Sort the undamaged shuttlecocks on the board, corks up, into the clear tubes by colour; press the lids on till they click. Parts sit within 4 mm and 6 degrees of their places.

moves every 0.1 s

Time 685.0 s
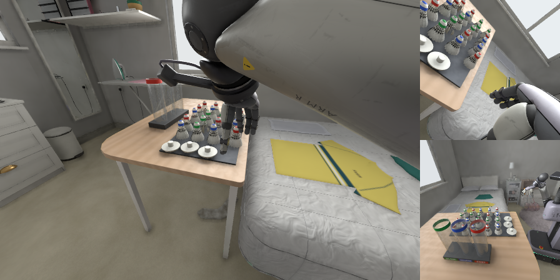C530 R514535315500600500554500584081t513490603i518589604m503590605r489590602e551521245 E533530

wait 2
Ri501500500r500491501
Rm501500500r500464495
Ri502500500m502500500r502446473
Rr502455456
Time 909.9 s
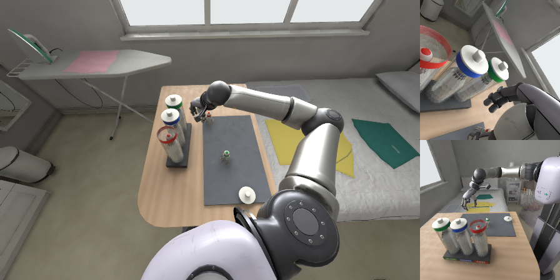C557 R491614352499600500434499575043t513512604i520567605m505567605r492534555e576574310 E479557

R558533470499495499500
R556534467500495499500
R553535465500495499500
R551536462500496499500
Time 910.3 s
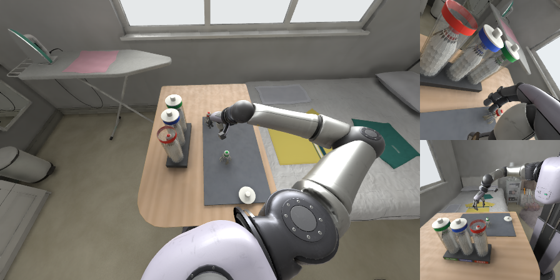C557 R509625342500600500430500572043t513512604i520567605m505567605r492534555e592574295 E479557

R549536460499496499500
R547537458499496500500
R545537456500496500500
R542538453500496500500
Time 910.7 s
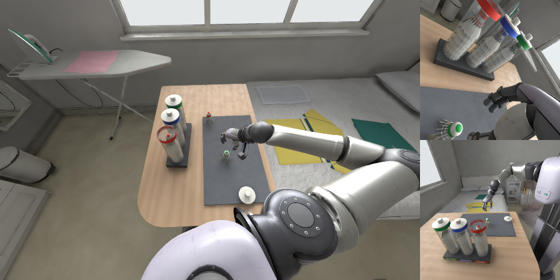C557 R524637329500600500427500569043t513512604i520567605m505567605r492534555e602572278 E479557

R539537451500495500500
R537537450500495500500
R534538448499495500500
R532538447499496500500e502481470
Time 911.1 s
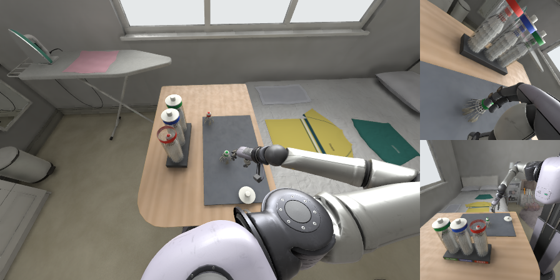C557 R536648314500600500424500565043t513512604i520567605m505567605r492534555e606567263 E479557

R528539445500496499500e501483477
R525539444500496499500e501490478
R520538444499496500500e501503474
R516536448499496500500
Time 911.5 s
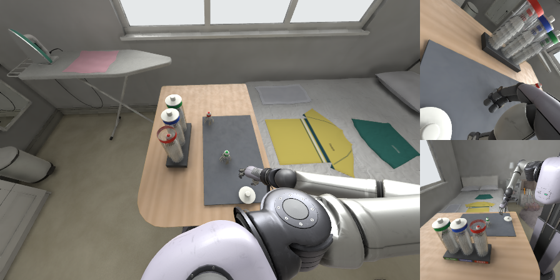C557 R545661297500600500421500562043t513512604i520567605m505567605r492534555e606563255 E479557

R509530457
R504524468
R500516480
R499509490499499500500
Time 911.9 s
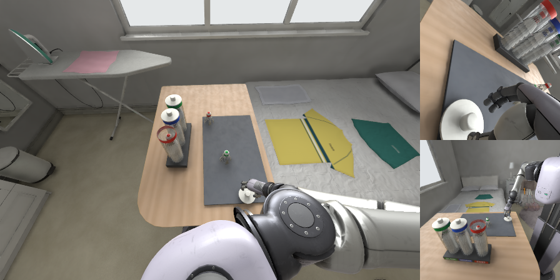C557 R546668287500600500420500560043t513512604i520567605m505567605r492534555e606568247 E479557

hold
hold
hold
hold
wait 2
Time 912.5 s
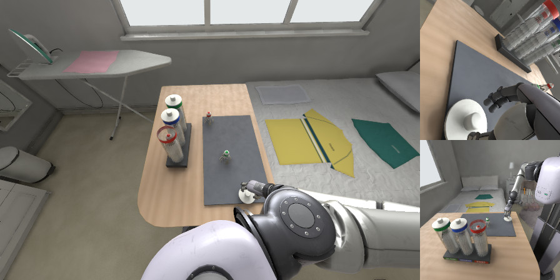C557 R546669286500600500420500560043t513512604i520567605m505567605r492534555e606569247 E479557

R498499502
R498500502
R498500502
hold
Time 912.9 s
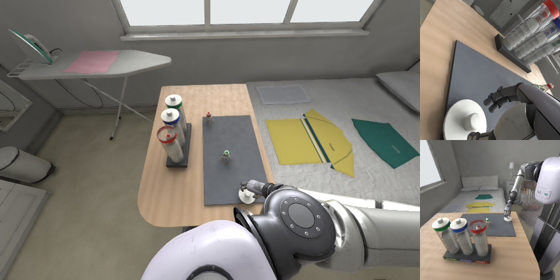C557 R546669287500600500420500560043t513512604i520567605m505567605r492534555e606569248 E479557

hold
hold
R496491508t499493500i500507500m500508500
R493482518501499500500t499484500i500515500m500516500
R489472530501497500500t500479499i500521499m500522500
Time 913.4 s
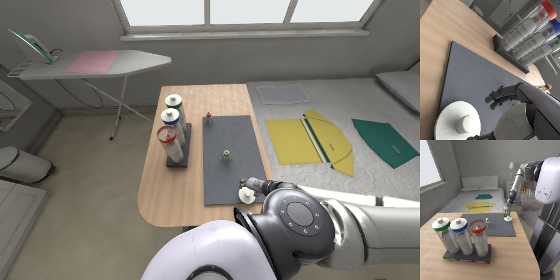C557 R545666290500600500420500560062t512502605i520577606m505577606r492534555e606568250 E479557

R486465540500495499500
R481461546500495500500e493470545
R476458548500495500500t500497499e490471544
R471456550500495500500e489475540
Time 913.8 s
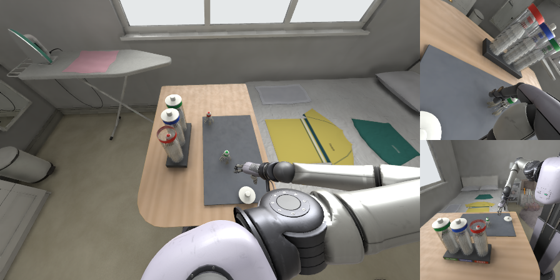C557 R540654303501600500417501555081t513490603i520589604m505589605r492534555e605558262 E479557

R468453550500495500500e488480536
R463453548500496501500e487484535
R460453546501496501500e485485535
R455453542e487496533
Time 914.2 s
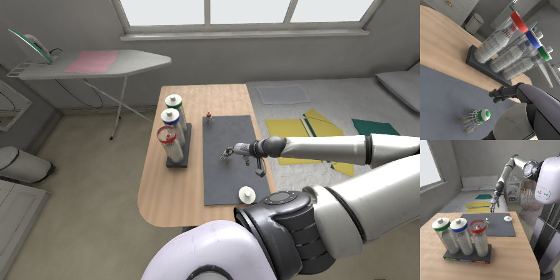C557 R530640318501600500414501551081t513489603i520589604m505590605r492534555e601553274 E479557

R450454539501498502500e497529527
R447454535502499504500e500561524
R445454533503499505500e498582526
R443455529504499507500e485580534
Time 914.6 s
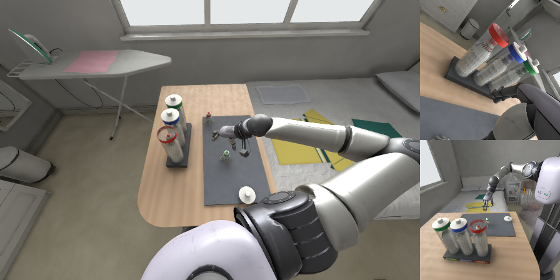C557 R514626330497600501414497550081t513489603i520589604m505590605r492534555e600566282 E479557

R440457525504499507500e472568542
R436460521505499508500e462549547
R433463516505499508500e458531548
R431466512506499509500e455515547
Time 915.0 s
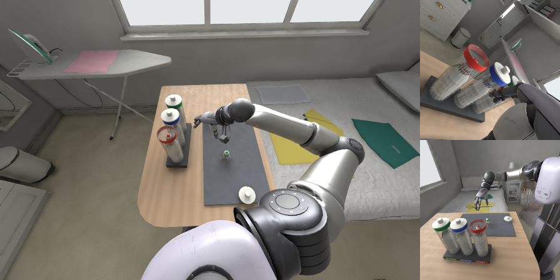C557 R494614336489599505414487549081t513489603i520589604m505590605r492534555e590585295 E479557

R430468510506499509500e454505545
R428472507506499509500e449500543
R427476505505499508500
R427483503504499506500
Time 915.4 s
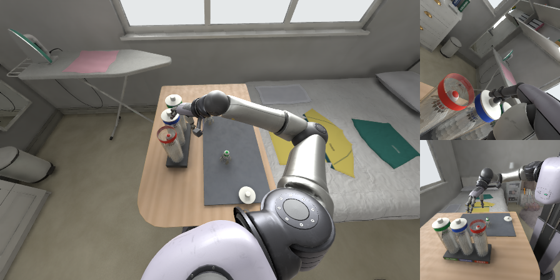C557 R472606339480597511415477548081t513489603i520589604m505590605r492534555e574587309 E479557

R429490503504499505500
R438499502503499503500e445510521
R452506503502499502500
R468516503
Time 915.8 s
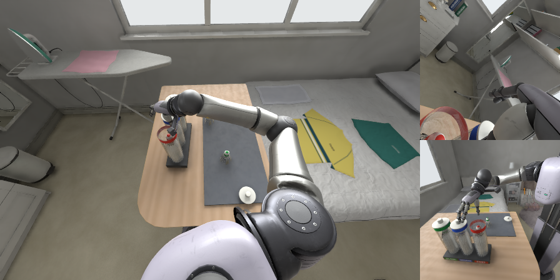C557 R454605340476596513415473546081t513489603i520589604m505590605r492534555e557589317 E479557

R483529501
R492534500
R497532499e501516494
R498523499
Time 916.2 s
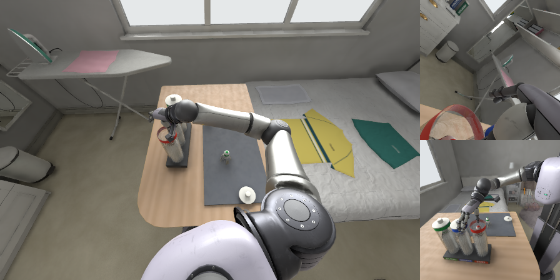C557 R451615341476596513415473546081t513489603i520589604m505590605r492534555e554593316 E479557

R496513499
R495505499
R495501499
R495500499
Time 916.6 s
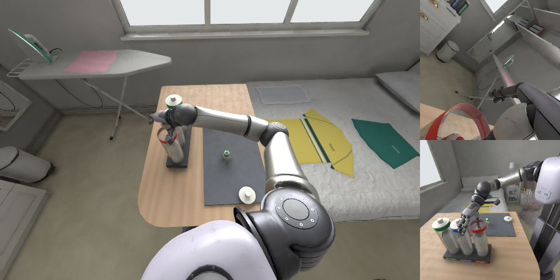C557 R449618341476596513415473546081t513489603i520589604m505590605r492534555e553595316 E479557

hold
R497500499
hold
R500497499
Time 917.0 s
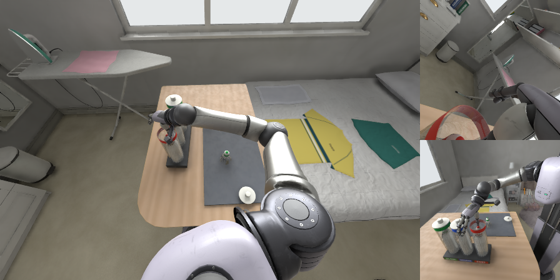C557 R449618341476596513415473546081t513489603i520589604m505590605r492534555e553595316 E479557

R502491499
R503479496
R501462492e498484506
R500458490e496485506
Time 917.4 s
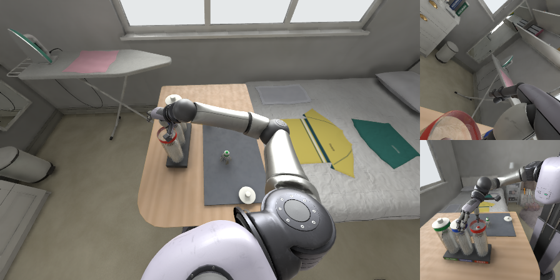C557 R449611340476596513415473546081t513489603i520589604m505590605r492534555e553593317 E479557

R499468492
hold
hold
hold
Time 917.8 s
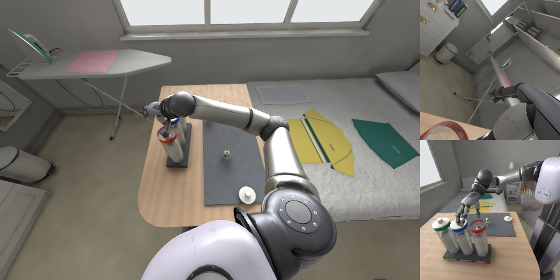C557 R450605339476596513415473546081t513489603i520589604m505590605r492534555e552590318 E479557

hold
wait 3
R499500497
hold
hold
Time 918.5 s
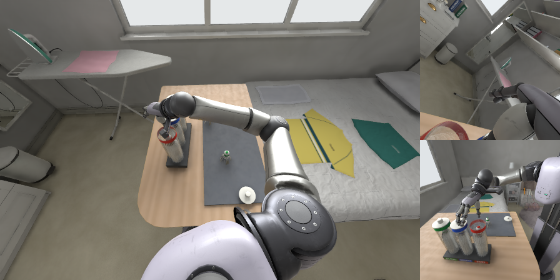C557 R449605338476596513415473546081t513489603i520589604m505590605r492534555e552590318 E479557

hold
hold
R508492499t500509501i499496501m500496500
R518487499t500517501i499488501m500488500
R536493502t500516501i500487501
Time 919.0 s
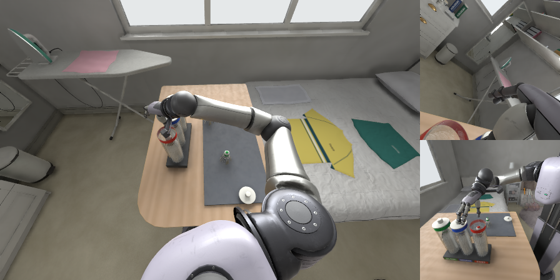C557 R451603338476596513415473546075t513497604i520584605m505585605r492534555e554589318 E479557

R550506504499501500500t500513500i500489500m500489500e548497483
R559521504498501497500t500506500i500490500m500488500e556499476
R562531502496502493500i500499500m500495500e554499473
R561538497495502490500t500506500i500499500r500500499
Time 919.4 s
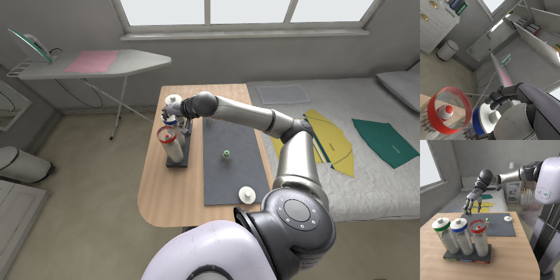C557 R468607340478597512415475547050t513509604i520571606m505571606r492534555e569588312 E479557

R559542493494501489500t500503500i500498500m500497500r500500501
R558543489493501489500m500495500
R558544485493501489500i500496500r500500501
R557543481493501488500i500496500
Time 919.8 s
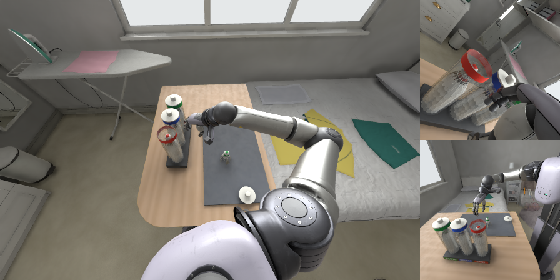C557 R487621337489599506414488550044t513512604i520570606m505568606r492534556e583585302 E479557

R556543477494501489500t500503500i500499500r500500499
R555542473496501492500t499500500i500498500
R555541469497502495500
R554540465t500499500
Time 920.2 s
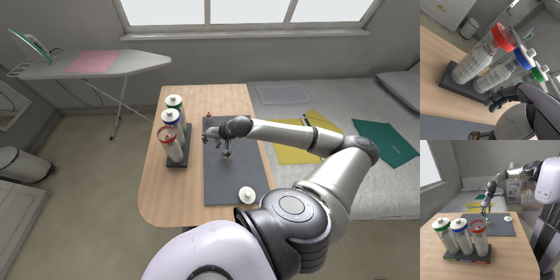C557 R505634329499600501414499551042t512513604i520567606m505567606r492534555e594579291 E479557

R553539462499502499500r500500501
R551538460
R549537457500502499500
R548536455500502499500e511467467
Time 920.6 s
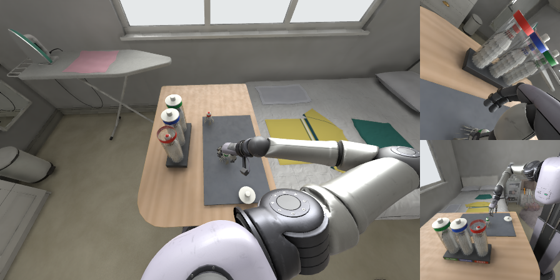C557 R522647318500600500415500553042t513512604i520567606m505567606r492534556e602569278 E479557

R547535452500502500500
R545534449500502500500
R542533447499502500500
R537531446499503500500
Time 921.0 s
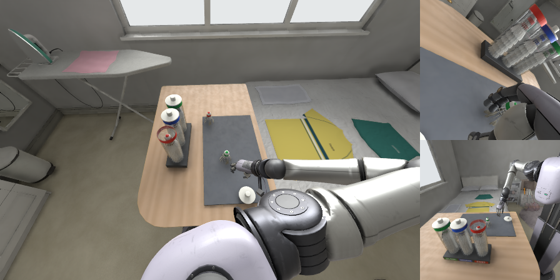C557 R535656305500600501416500555042t513512604i520567606m505567606r492534556e604562267 E479557

R532530447
R522527454499502500500
R513523464
R504516477
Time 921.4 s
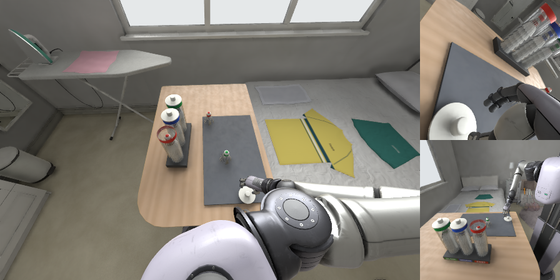C557 R545666289500600500418499557042t513512604i520567606m505567606r492534556e606565254 E479557

hold
hold
hold
hold
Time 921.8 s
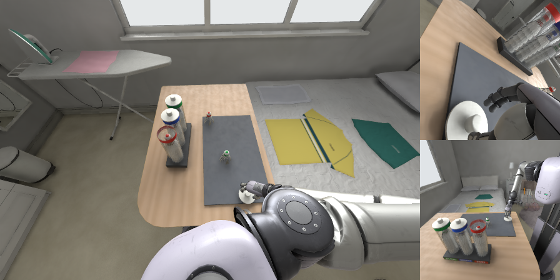C557 R546669286500600500418500557042t513512604i520567606m505567606r492534556e606567251 E479557

hold
hold
hold
R499499501
R499499502
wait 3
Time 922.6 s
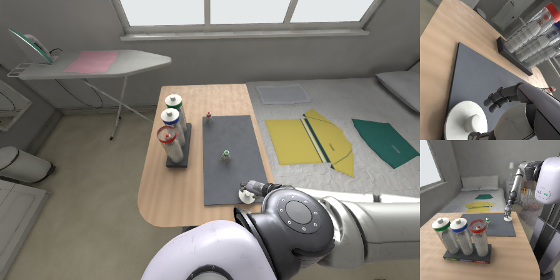C557 R546668286500600500418500557042t513512604i520567606m505567606r492534556e606567252 E479557

hold
R500508500t500505500i500495500m500495500
R500515500
R499519500i500494500m500495500
R499518500t500504500i500494500m500494500
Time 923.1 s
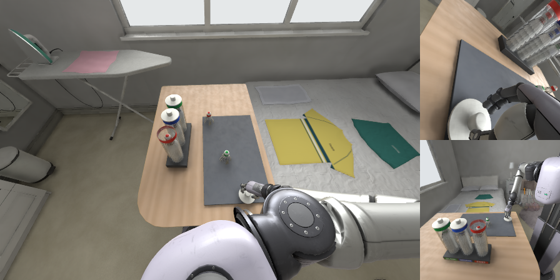C557 R546672286500600500418500557033t513516604i520562606m505563606r492534556e607570252 E479557

R499513500t500504500i500494500m500495500
Ri500494500m500494500
Rt500504500i500494500m500494500
Rt500504500i500494500m500494500
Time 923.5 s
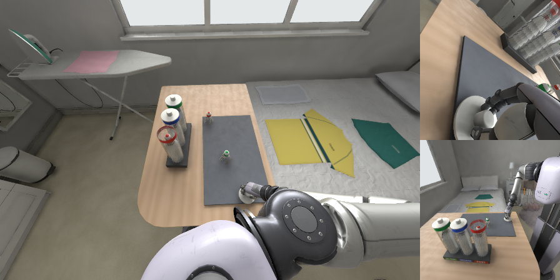C557 R546675286500600500418500557023t513520604i520555606m505556606r492534556e607573252 E479557

Rt500504500i500493500m500494500
Rt500499500i500493499m500499499
Rt500503499i500497499m500498499r500500499
R500499501t500504499r500500498
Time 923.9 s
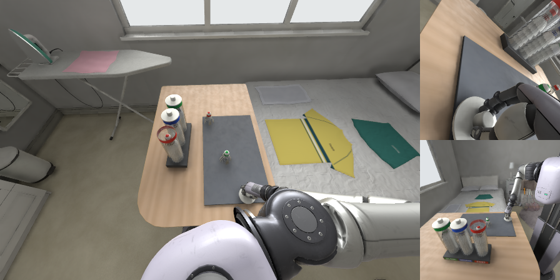C557 R546675286500600500418500557020t513520605i520551606m505553605r492534556e607573252 E479557

R498493509t500506499
R495485518500498499500t500504499r500500498
R488476529500496499500
R483470537500494500500e495477539
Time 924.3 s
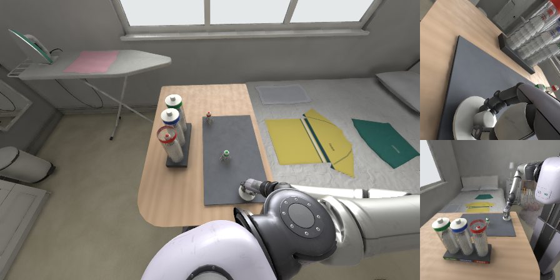C557 R545672291501600500417501556019t513521604i520552606m505553605r492534553e606570258 E479557

R475465542500493500500e494478539
R471462544501493501500e492482535
R466459545501494501500e492485532
R463458546e493493527
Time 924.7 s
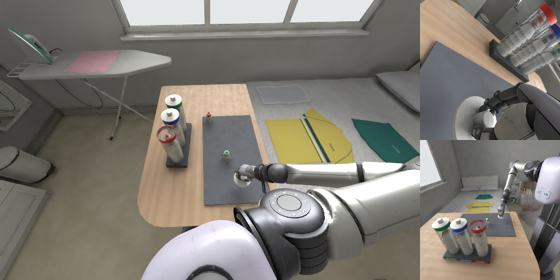C557 R538661304501600500413500550019t513521604i520552606m505553605r492534553e604564269 E479557

R460455545e494502522
R457454543500500500500
R456453541500502500500
R454452538500504500500
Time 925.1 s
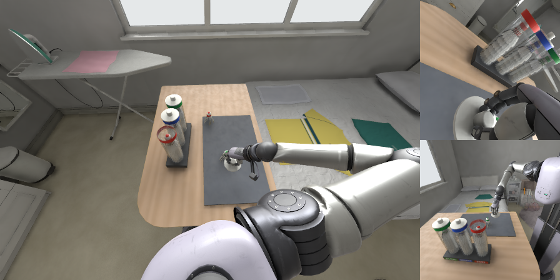C557 R525647317501600500413500549019t513521604i520552606m505553605r492534553e602566276 E479557

R453452535500506501500
R451451532500507501500
R449451528500508500500t501504500m500498499r500501499
R448451524500508500500
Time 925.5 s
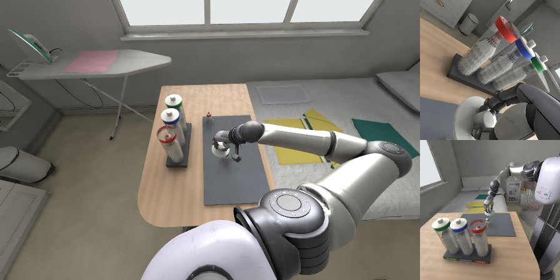C557 R510632328500600500416500555019t513521604i520552606m505553605r492534553e597576287 E479557

R445452519500509500500
R444452515500509500500
R441454509501509500500e444520551
R439455505501509500500e438516549
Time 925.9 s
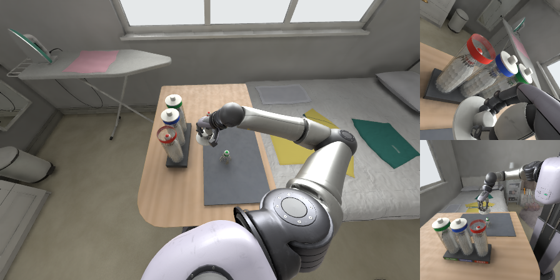C557 R493618333500600499422500563019t513521605i520552606m505553605r492535552e584584302 E479557

R436460499501508500500e431510546
R433466496500508500500e427504541
R433476495500507500500e427500534
R433487497500505500500e430501525
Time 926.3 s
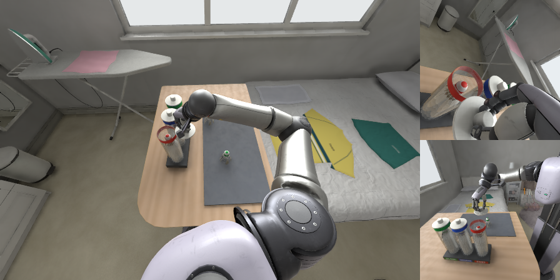C557 R473607333500600499428501569019t513521605i520552606m505553605r492535552e562586316 E479557

R442498500501503500500
R454505504
R469509505501501500500
R483511503
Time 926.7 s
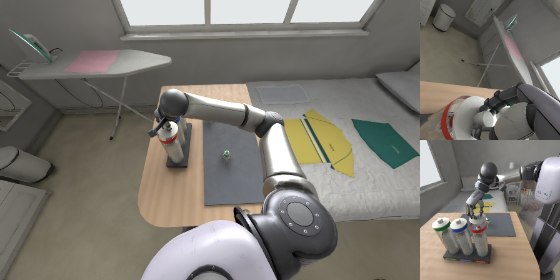C557 R458608334500600500430500571019t513521605i520552606m505553605r492535552e546587320 E479557

R492509501
hold
hold
hold
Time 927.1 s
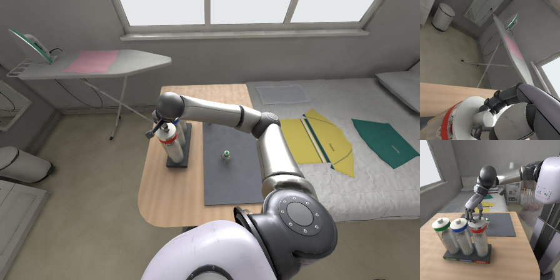C557 R456610335500600500430500572019t513521605i520552606m505553605r492535552e545588320 E479557

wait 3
R500499498
hold
R500499498
hold
hold
R499501498
R499503498
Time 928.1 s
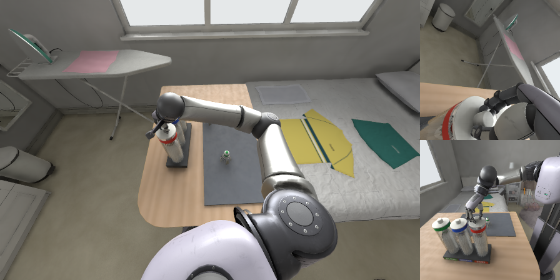C557 R456610335500600500430500571019t513521605i520552606m505553605r492535552e545588320 E479557

R499505498
R499505499
R499505499
R499505499
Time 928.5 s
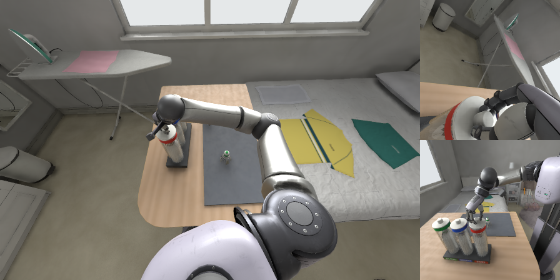C557 R456612334500600500430500571019t513521605i520552606m505553605r492535552e545589320 E479557

hold
hold
hold
hold
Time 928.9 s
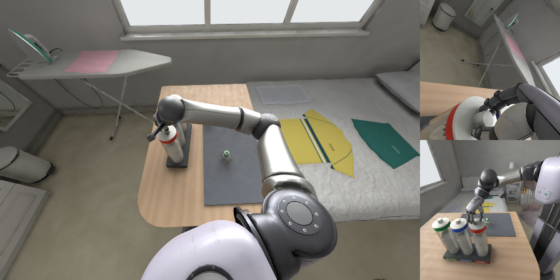C557 R456613334500600500430500571019t513521605i520552606m505553605r492535552e545589319 E479557

R500494499
R500490499
hold
hold
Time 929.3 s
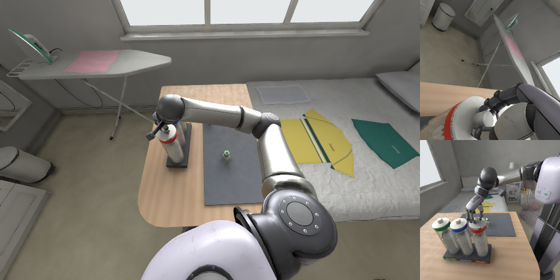C557 R456611334500600500430500571019t513521605i520552606m505553605r492535552e545588320 E479557

R499498499500500499500
hold
hold
hold
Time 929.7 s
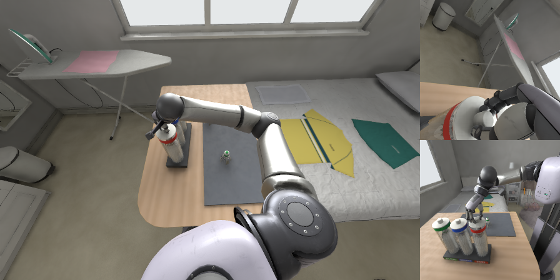C557 R456610334501600500430501571019t513521605i520552606m505553605r492535552e545588320 E479557

R499501498
R498502498501500499500
R498504498
R498504498e498506499
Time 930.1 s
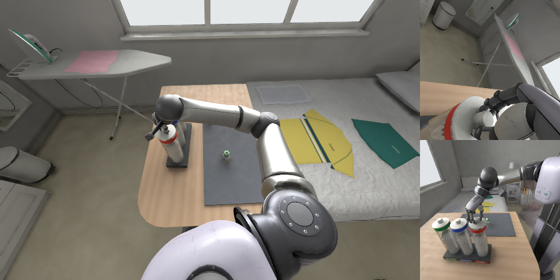C557 R456611334502600501430501571019t513521605i520552606m505553605r492535552e544588320 E479557

R499505499
R500505499500500500500
hold
hold
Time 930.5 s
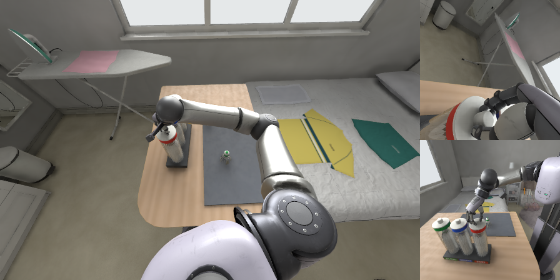C557 R456613334502600500430501571019t513521605i520552606m505553605r492535552e544589319 E479557

hold
hold
R499494499
R499490499
